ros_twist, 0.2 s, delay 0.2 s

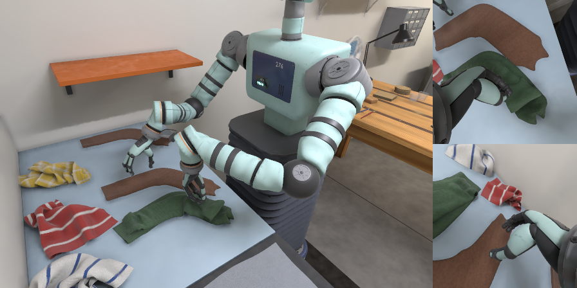R 532 -108 871, 0 0 -100, 100 1 0, 53, tips 12 6 104, 18 72 105, 4 72 105. L 417 103 850, -32 54 -78, -39 67 63, 0, tips 10 -41 100, 17 -40 102, 4 -49 105. Base. Camera 727 594 1414, -49 -69 -53, -83 56 3

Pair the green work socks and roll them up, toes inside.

right_twist: {linear: {x: 0.000, y: 0.000, z: 0.000}, angular: {x: 0.00, y: 0.00, z: 0.00}}
right_gripper: {position: 0.053}
right_thumb: {thumb_x: 0.000, thumb_y: 0.000, thumb_z: 0.000}
right_index: {index_x: 0.000, index_y: 0.000, index_z: 0.000}
right_middle: {middle_x: 0.000, middle_y: 0.000, middle_z: 0.000}
left_twist: {linear: {x: -0.024, y: 0.044, z: 0.001}, angular: {x: -0.59, y: -0.35, z: 0.01}}
left_gripper: {position: 0.018}
left_thumb: {thumb_x: -0.001, thumb_y: 0.012, thumb_z: -0.001}
left_index: {index_x: 0.001, index_y: -0.011, index_z: -0.001}
left_middle: {middle_x: 0.000, middle_y: -0.013, middle_z: 0.000}
cmd_vel: {linear: {x: 0.000, y: 0.000}, angular: {z: 0.00}}
